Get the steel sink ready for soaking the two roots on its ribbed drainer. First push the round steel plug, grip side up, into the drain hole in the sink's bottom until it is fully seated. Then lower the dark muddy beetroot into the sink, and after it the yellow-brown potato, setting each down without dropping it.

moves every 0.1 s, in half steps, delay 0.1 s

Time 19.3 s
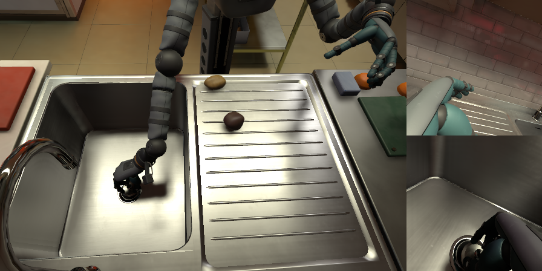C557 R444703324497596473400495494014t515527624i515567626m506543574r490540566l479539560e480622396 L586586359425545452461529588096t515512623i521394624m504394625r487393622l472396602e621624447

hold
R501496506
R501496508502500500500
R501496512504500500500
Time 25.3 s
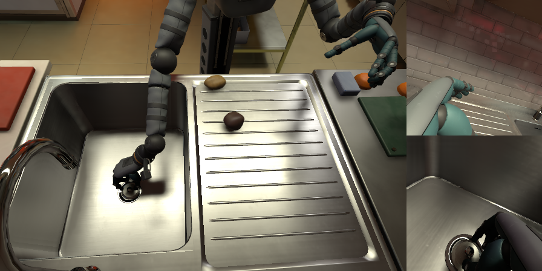C557 R443702327498596471400497495020t515523624i515571625m507544573r490541565l479539559e475624401 L586585359424545452461529588096t515512623i521394624m504394625r487393622l472396602e621623447

R502448504r500499501e495462505 L502452504e499456494
R500450504e497462504 L502454504e499456494
R500458504e502462500 L500460504e500460498
R500462502e505460495 L500464502e498462500
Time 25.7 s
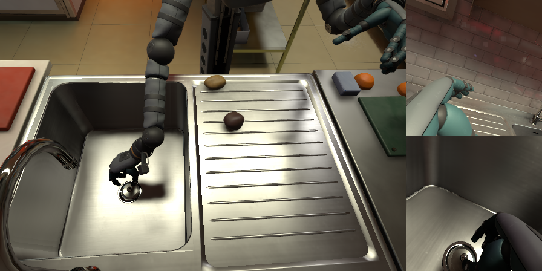C557 R443692327498596471400497495020t515523624i515571625m507544574r490540566l479539560e473617403 L586575359425545452461529588096t515512623i521394624m504394625r487393622l472396602e621614446

R502470502e515458488 L500472502e497466504
Re517470488 Le497482506
hold
hold
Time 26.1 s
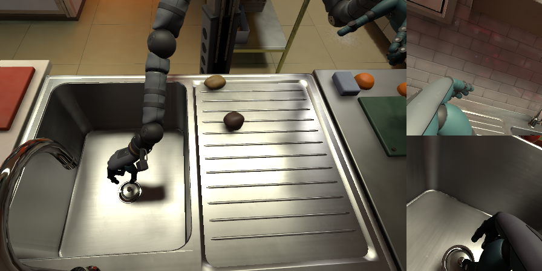C557 R443687327498596471400497495020t515523624i515571625m507544574r490540566l479539560e475609401 L586571359425545452461529588096t515512623i521394624m504394625r487393622l472396602e621608447

hold
R498496504
R500492504
R502474504
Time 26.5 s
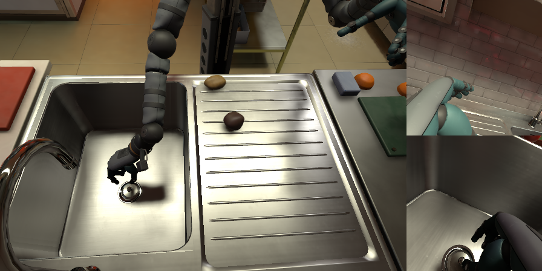C557 R443687327498596471400497495020t515523624i515571625m507544574r490540566l479539560e475609401 L586571359425545452461529588096t515512623i521394624m504394625r487393622l472396602e621608447

R507450505
R509426507498498500500
R511408509498496498500
R516400514494488497500 L502498504
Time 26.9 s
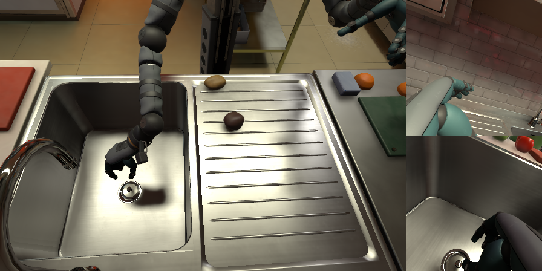C557 R445675328499595470400497494020t515523624i515571625m507544574r490540566l479539560e468610407 L586571359424545452461529588096t515512623i521394624m504394625r487393622l472396602e621608447

R521402520489478493500e430476551
R527406525485474492500e430466553
R535410526483472490500e440464552
R542418527485470490500
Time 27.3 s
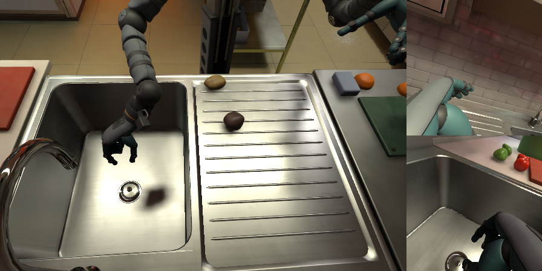C557 R450654332508592462402500479020t515523624i515571625m507544574r490540566l479539560e453605419 L586571359424545452461529588096t515512623i521394624m504394625r487393622l472396602e621608447

R544426531485468490500
R546436533483468490500
R550442534483470490500
R553448536482470488500
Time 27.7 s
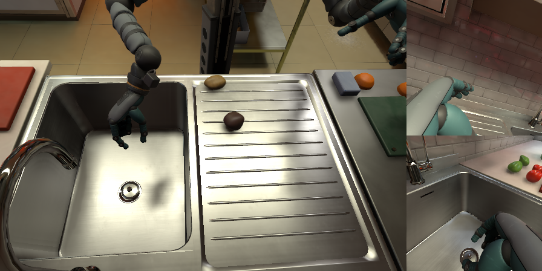C557 R460638338525586455410503456020t515523624i515571625m507544574r490540566l479539560e443598431 L586571359424545452461529588096t515512623i521394624m504394625r487393622l472396602e621608448

R555454536483470490500
R557460535485470490500
R559464537485470490500e495494545
R563470539483470490500e497494545
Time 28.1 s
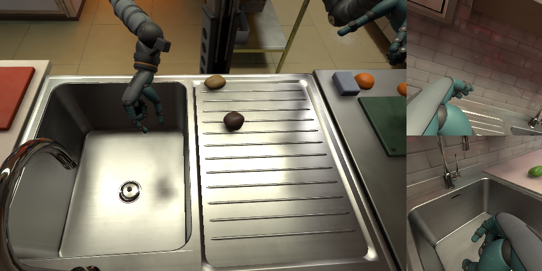C557 R473628345542578453423503436020t515523624i515571625m507544574r490540566l479539560e441597443 L586571359424545452461529588096t515512623i521394624m504394625r487393622l472396602e621608447

R567474540483470490500
R572478542485470490500
R576482543485470490500
R582490544485470490500e510506529
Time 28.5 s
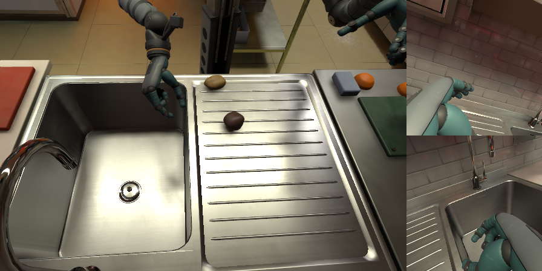C557 R489623354558568455439499421020t515523624i515571625m507544574r490540566l479539560e441597452 L586571359424545452461529588096t515512623i521394624m504394625r487393622l472396602e621608447

R588498544485472490500e515514522
R589506538487476492500e526528515
R582512530489482495500e533538506
R562518517494490497500
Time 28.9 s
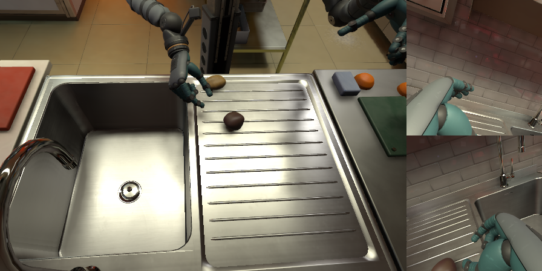C557 R508623363570559461456494411020t515523624i515571625m507544574r490540566l479539560e445601458 L586571359425545452461529588096t515512623i521394624m504394625r487393622l472396602e621608447

R539518505
R518512502
hold
hold
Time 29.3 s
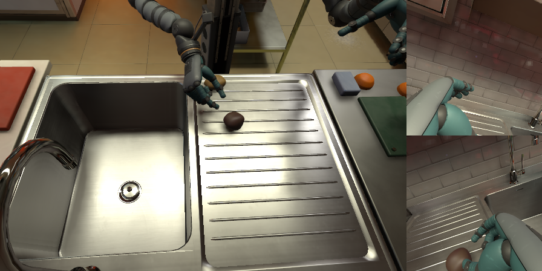C557 R516626364572558462458492410020t515523624i515571625m507544574r490540566l479539560e451608458 L586571359425545452461529588096t515512623i521394624m504394625r487393622l472396602e621608447

hold
hold
hold
Rt500495501i500506501m499500505
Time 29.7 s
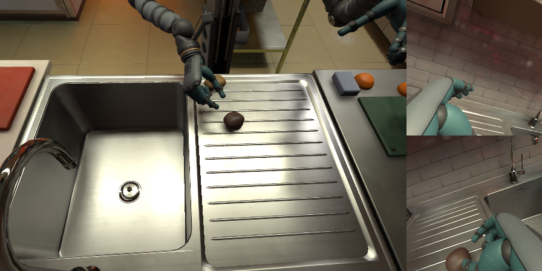C557 R516626364572558462458493410020t515523624i515571625m507544574r490540566l479539560e451607458 L586571359425545452461529588096t515512623i521394624m504394625r487393622l472396602e621608447

Rt500485502i502517502m499503522
Rt500474501i505527501m497532545
Rt500471498i505524499m497556544
Rt501480497i506517497m500554526
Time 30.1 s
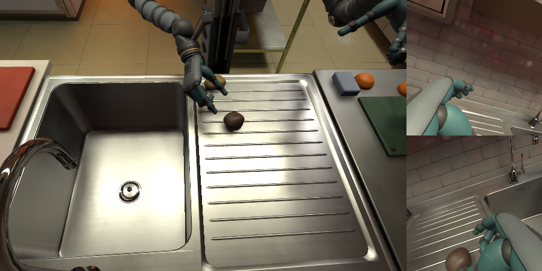C557 R516626364572558462458493410059t515503626i518594627m504558611r490540566l479539560e451607458 L586571359425545452461529588096t515512623i521394624m504394625r487393622l472396602e621608447

Rm503534505
Rt500496499i503504499m503514499
hold
R504502502t500503501i501496501m501496500
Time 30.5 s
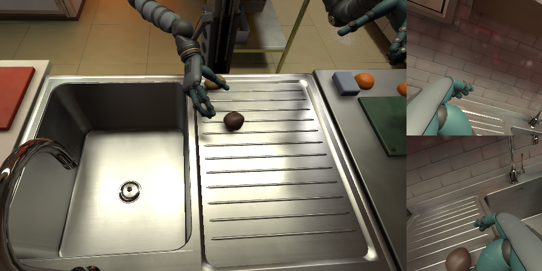C557 R516626364572558462458493410096t515488623i523605625m506605625r490540566l479539560e451607458 L586571359425545452461529588096t515512623i521394624m504394625r487393622l472396602e621608447

R516514496t500509501i500490501m500489500
R529528488t500511501i500488500m500488500
R540538483t500506500i500496500m500495500
R546544480t500504500i500497500m500497500
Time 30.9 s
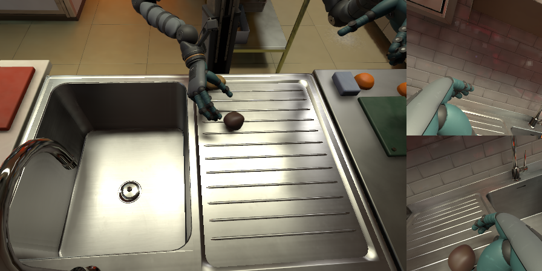C557 R520630362572558462458493410082t515498624i524594625m506595625r490540566l479539560e455611457 L586571359425545452461529588096t515512623i521394624m504394625r487393622l472396602e621608447

R542540483t500503500i500498500m500498500
R535534486t500505501i500496500m500496500r500501498l500501498
R525526491t500505500i500497500m500495500r501500500l501500500
R515516494t500504500i500496500r500500501
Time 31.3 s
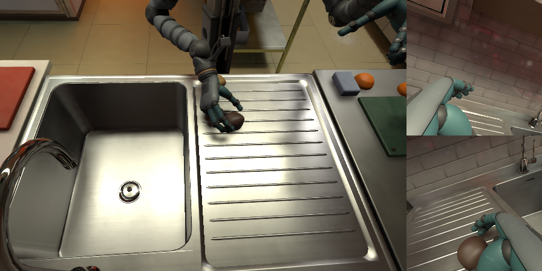C557 R529639358572558462458493410075t515502625i524591626m506591625r490541565l478539559e465619454 L586571359425545452461529588096t515512623i521394624m504394625r487393622l472396602e621608447

R506506499m500497500l500500501
R502500502t500501500i500499500m500498500
R500500502t500505500i500498500m500496500r500500497l500500498
Rt500505500i500497500l501500497
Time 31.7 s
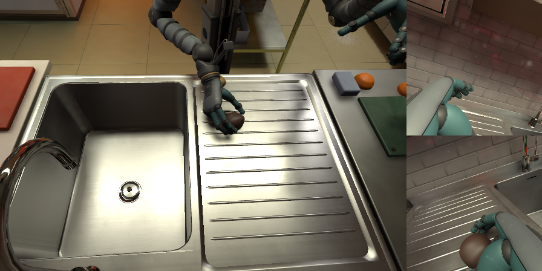C557 R531640357572558462458493410068t515505625i524588625m506588625r490540566l478539560e468621453 L586571359425545452461529588096t515512623i521394624m504394625r487393622l472396602e621608447

Rt500507500i500496500m500496500r500500497
Rt500501500i500498500r500500502l500500502
Rt500504500i500495500m500495500
Rm500495500
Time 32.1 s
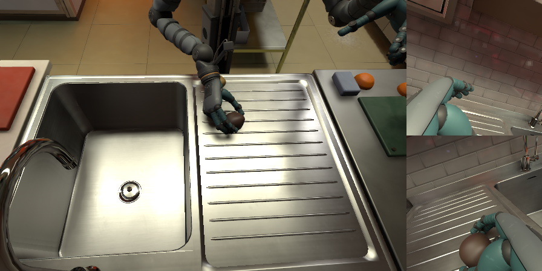C557 R531640357572558462458493410058t515511625i524584625m506584625r490540564l479539558e468621453 L586571359425545452461529588096t515512623i521394624m504394625r487393622l472396602e621608447

Rt500504500i500495500m500499500
Rt500499500i500495500m500501500
Ri500495500
Ri500495500
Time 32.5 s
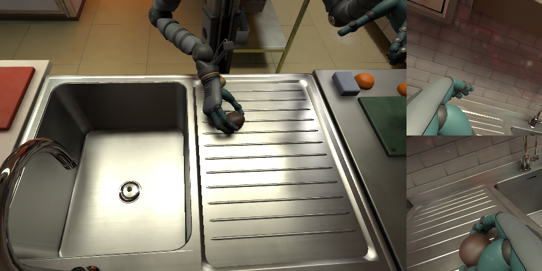C557 R531640357572558462458493410054t515512625i523578626m506583625r490540566l478539560e468621453 L586571359425545452461529588096t515512623i521394624m504394625r487393622l472396602e621608447

Ri500498500
Rt500508499i500497499m500496499r500500499l500500499
Rt501517498i499494499m500492499r500500497l501500497
Rt501522497i499490498m500490498
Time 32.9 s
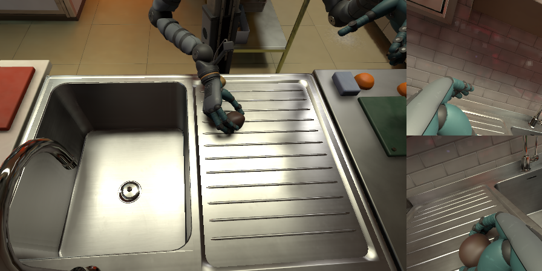C557 R531640357572558462458493410052t516512624i524576625m506581625r490540565l478539559e468621453 L586571359425545452461529588096t515512623i521394624m504394625r487393622l472396602e621608447

Rt501519497r500500497l501501497
Rt501520497i499487498m500489498r500500497l501501497
hold
Rt500519497m500490498r500500497l500500498
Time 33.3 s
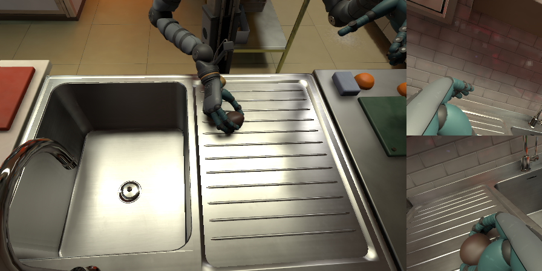C557 R531640357572558462458493410047t516515624i524574625m506579625r490540561l479540555e468621453 L586571359425545452461529588096t515512623i521394624m504394625r487393622l472396602e621608447

Rl500500498
R498494502
R496476502t500520497r500501497l500501498
R488454499500500502500e473488477
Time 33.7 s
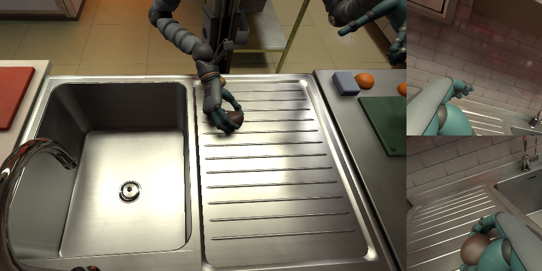C557 R530640357572558462458493410046t516515624i524573625m506579625r490540559l479540553e468620453 L586571359424545452461529588096t515512623i521394624m504394625r487393622l472396602e621608447

R463442490505500511500
R435438480510502519500
R416448472511502525500m500490498r499501499l500501499
R408462471512502529500
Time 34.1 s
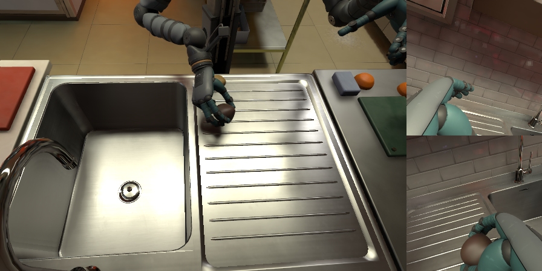C557 R520628354565567464458493410046t515515624i524573625m506579625r490541557l478541552e458615445 L586571359424545452461529588096t515512623i521394624m504394625r487393622l472396602e621608447

R406472469514502531500e433426448
R408476471516504532500e444426450
R414480474516510530500e463442458
R421484477514516529500e478456464
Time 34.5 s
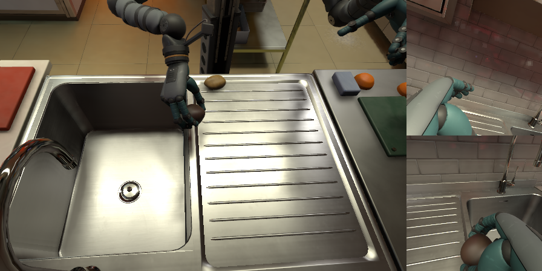C557 R498623347546584472457493410046t515515624i524573625m506579625r490542556l478542551e443600434 L586571359425545452461529588096t515512623i521394624m504394625r487393622l472396602e621608447

R425486481513522527500e486464465
R428490485513526525500e490466465
R430496486515526522500e492468465
R430500488515526520500e494468466
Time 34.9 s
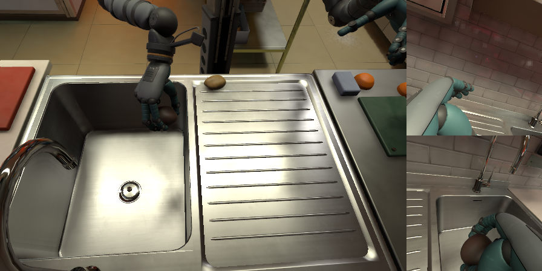C557 R481621343525594475444493418046t515515624i524573625m506579625r490542556l478542551e439591427 L586571359425545452461529588096t515512623i521394624m504394625r487393622l472396602e621608447

R431504492514528518500
R431510494514530518500
R433518498514532516500
R434526502514532512500
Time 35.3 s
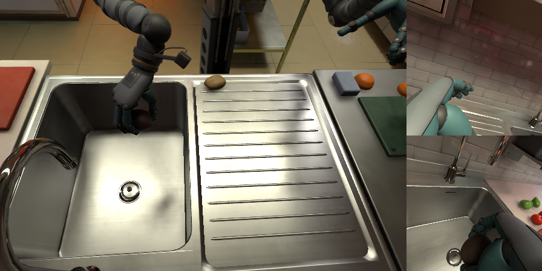C557 R465624340507598483428493431046t515515624i524573625m506579625r490542556l478542551e438585421 L586571359425545452461529588096t515512623i521394624m504394625r487393622l472396602e621608447

R439538509511534509500
R443548515507534505500
R450558520502536504500e510522501
R457566525500536502500e512530503
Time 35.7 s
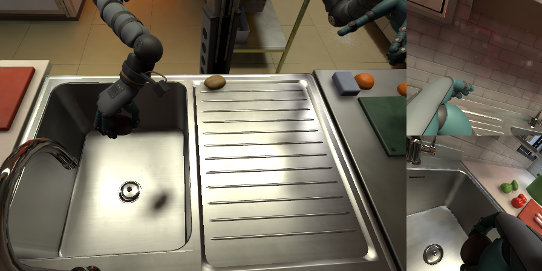C557 R451633342498599490413493451046t515515624i524573625m506579625r490542556l478542551e440586418 L586571359425545452461529588096t515512623i521394624m504394625r487393622l472396602e621608447

R465570526500536500500e519540504
R473572527500538500500e524546501
R479574529500538502500e530546498
R484578530500536502500
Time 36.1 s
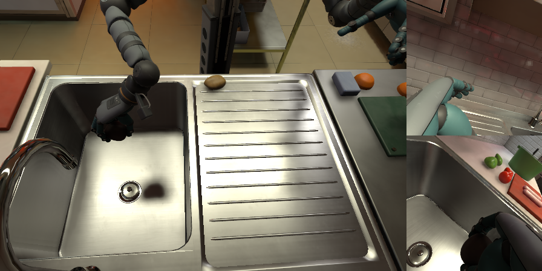C557 R443650348495599491403493478046t515515624i524573625m506579625r490542556l478542551e443594420 L586571359425545452461529588096t515512623i521394624m504394625r487393622l472396602e621608447

R488580532500536500500
R490582531498536500500
R494586533498536500500
R496590535500536500500
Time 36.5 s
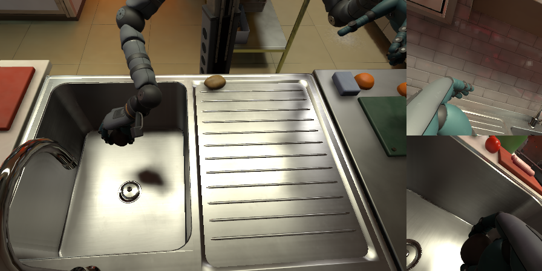C557 R440669354492599493400493506046t515515624i524573625m506579625r490542556l478542551e451604420 L586571359425545452461529588096t515512623i521394624m504394625r487393622l472396602e621608447

R498594536500536500500
R500594536500534500500
R502586534500528502500
R502574530500522502500
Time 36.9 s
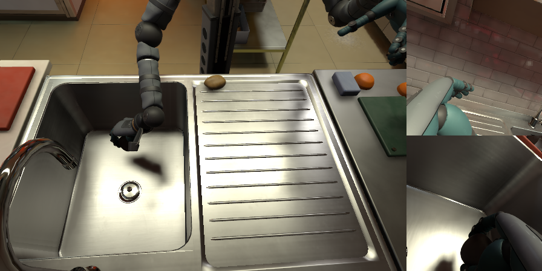C557 R440690361491600495405493532046t515515624i524573625m506579625r490542556l478542551e463613417 L586571359425545452461529588096t515512623i521394624m504394625r487393622l472396602e621608447

R503554524500514500500
R502534518
R501522512
R501516510
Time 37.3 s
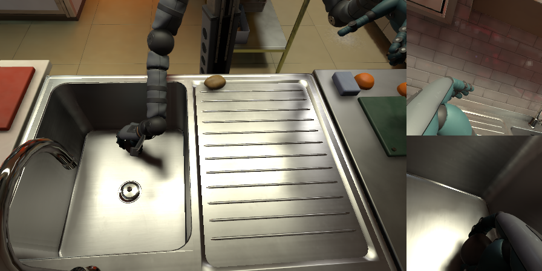C557 R440701366491599496409493540046t515515624i524573625m506579625r490542556l478542551e473616412 L586571359425545452461529588096t515512623i521394624m504394625r487393622l472396602e621608447

R501514510
R501512508
hold
hold
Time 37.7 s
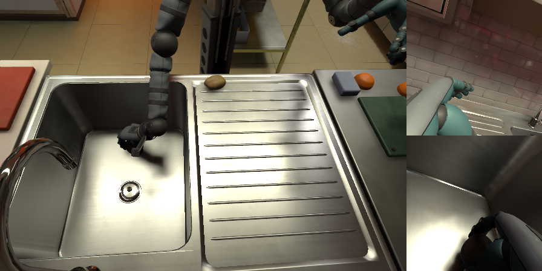C557 R440704367490599496409492540046t516515624i524572625m506579625r490542556l478542551e475616410 L586571359424545452461529588096t515512623i521394624m504394625r487393622l472396602e621608447

hold
hold
Rt501514498i499494499m500493498r500501500
R502502504t500504500i500498500m500498500r500501500
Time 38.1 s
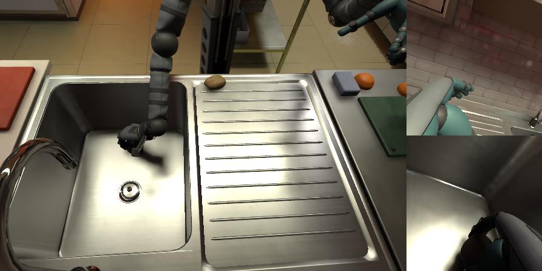C557 R440704367490599496409492540046t516515624i524572625m506579625r490542556l478542551e476616410 L586571359424545452461529588096t515512623i521394624m504394625r487393622l472396602e621608447

Rt500499500i500501500m500501500r500499500
R500500504t500498500i500501500m500501500r500499500
Rt500498500i500502500m500502500
R500498502t500497500i500502500m500503500
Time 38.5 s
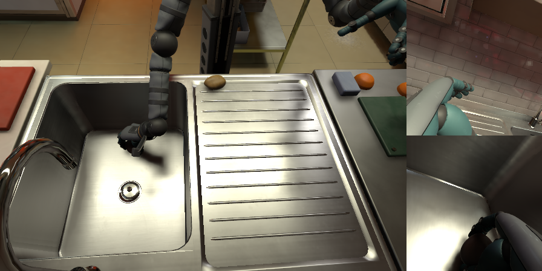C557 R440704367490599496408493540049t516514624i524574625m506580625r490542556l478542551e475616410 L586571359424545452461529588096t515512623i521394624m504394625r487393622l472396602e621608447

R500496502t499494500i500508500m500506500r500500502l500499501
R500492502t499498500i500506500m500502500r500499502l500498503
R498476496t499494500i499510500m500506500r500499506l500499503
R497454488t499494500i499509500m500506500l501498504
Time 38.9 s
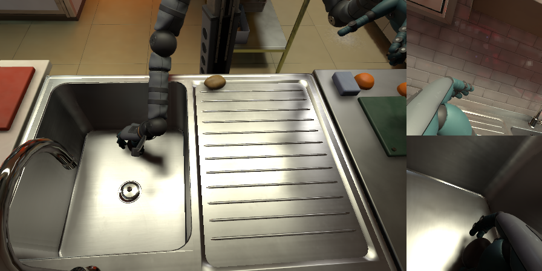C557 R440703367490599496408493540059t516509624i524581625m506584625r490541558l478540553e475616411 L586571359425545452461529588096t515512623i521394624m504394625r487393622l472396602e621608447

R498430482500492500500t500496500m500504500l501499505e450488522
R497410476500482500500t500498500r500500502
R499408476500472500500r500500502
R501412478500466500500r500500502l500500502
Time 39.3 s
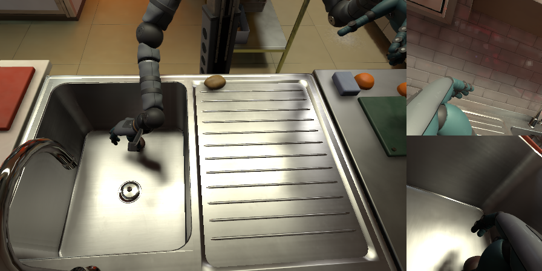C557 R439687361491599495405493531070t515504624i523589625m506589625r490541563l478539558e464613416 L586571359424545452461529588096t515512623i521394624m504394625r487393622l472396602e621608447

R504418481500464500500r500500502
R506424483500464500500r500500502
R506430487500462500500
R509432489500462498500e453454514
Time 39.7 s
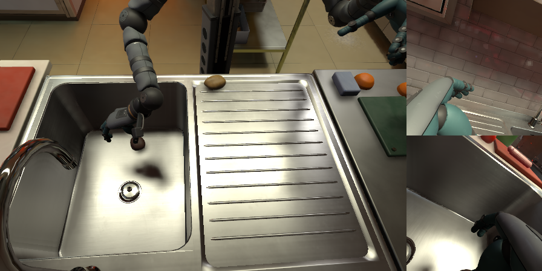C557 R440669357492599493400492504070t515504624i523589625m506589625r490541566l478539559e452606422 L586571359425545452461529588096t515512623i521394624m504394625r487393622l472396602e621608447

R513434492500464498500e457450509
R515436494500464500500e461450509
R518440496500462500500
R520442498500462500500
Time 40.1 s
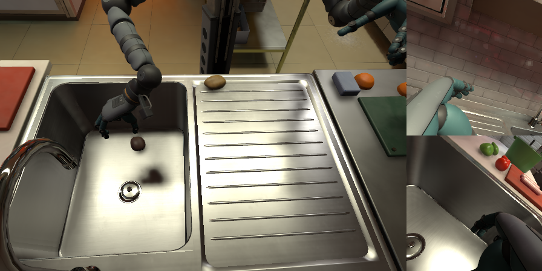C557 R443655355495599491403493475070t515504624i523589625m506589625r490541566l478539560e442596425 L586571359425545452461529588096t515512623i521394624m504394625r487393622l472396602e621608447

R522442501500464500500
R525444503500464500500
R529448507498464500500
R531452510500464500500
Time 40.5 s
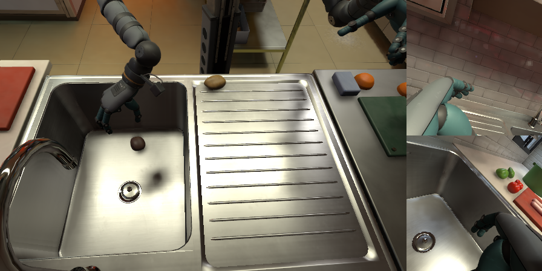C557 R448643355497599490414493449070t515504624i523589625m506589625r490541566l478539560e436586429 L586571359424545452461529588096t515512623i521394624m504394625r487393622l472396602e621608447

R534454514500464500500
R536458516500464498500
R537464520495464495500
R535468522493466491500e509526555
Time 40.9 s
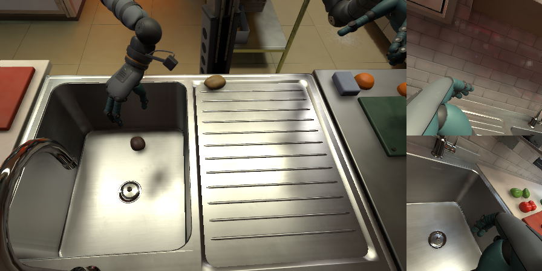C557 R456633357501599489432493427070t515504624i523589625m506589625r490541566l478539560e434584436 L586571359425545452461529588096t515512623i521394624m504394625r487393622l472396602e621608447

R533474524490468485500e516534563
R531478522488470481500e524540566
R529482523488472481500e532546563
R531484522487472479500e531536557
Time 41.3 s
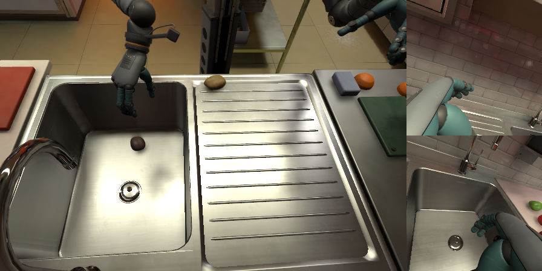C557 R464628362516597483450493413070t515504624i523589625m506589625r490541566l478539560e438591450 L586571359424545452461529588096t515512623i521394624m504394625r487393622l472396602e621608447

R531488524489472477500e530528551
R529490525489474475500e527520543
R527490523491474475500e529522537
R527492525493474475500e524516529
